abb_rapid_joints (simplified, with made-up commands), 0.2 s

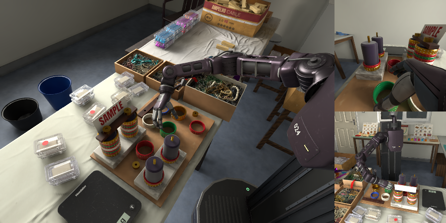R joints 49 50 -58 70 123 -68 -37, 482 -185 82, -43 48 -77, 68 73 8, 79, tips 13 -7 104, 18 85 105, 3 85 105, -11 85 102, -23 85 87. Torso joints 640. Base. Camera 497 326 693, -1 -68 -73, -99 -7 8
MoveAbsJ [48.8,49.9,-57.9,69.7,123.5,-68.5,-36.6], v10, fine, tool0;
g_MoveTo 78.9;
Set_thumb [12.9,-6.5,104.2];
Set_index [17.8,85.0,105.3];
Set_middle [2.9,85.1,105.1];
Set_ring [-10.6,84.8,102.3];
Set_little [-23.4,84.7,87.5];
Set_torso [640.3];
Set_base [0.0,0.0,0.0];

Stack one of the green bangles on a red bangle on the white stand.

MoveAbsJ [47.6,48.5,-57.7,66.9,123.3,-68.6,-39.2], v80, fine, tool0;
g_MoveTo 79.1;
Set_thumb [13.4,-7.5,104.1];
Set_index [17.8,85.5,105.0];
Set_middle [3.0,85.2,105.1];
Set_ring [-10.7,84.7,102.3];
Set_little [-23.3,85.6,87.3];
Set_base [0.0,0.1,0.0];
